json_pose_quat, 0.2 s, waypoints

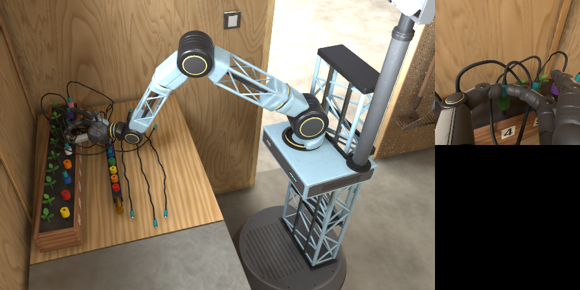R 921 -381 1034, 89 -44 -7, -44 -90 -2, 4, tips 0 -20 160, 30 96 176, 0 7 163, -30 95 176. Base. Camera 822 1015 2073, -28 -70 -66, -93 36 2
{"arm": {"position": [0.921, -0.381, 1.034], "rotation": [0.150, 0.710, -0.173, 0.666], "gripper": 0.004, "thumb": [0.000, -0.020, 0.160], "index": [0.030, 0.096, 0.176], "middle": [0.000, 0.007, 0.163], "ring": [-0.030, 0.095, 0.176]}, "base": [0.000, 0.000, 0.000]}

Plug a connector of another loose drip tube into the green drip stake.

{"arm": {"position": [0.922, -0.380, 1.029], "rotation": [0.152, 0.705, -0.175, 0.670], "gripper": 0.000, "thumb": [0.000, 0.007, 0.140], "middle": [0.000, -0.033, 0.125]}}
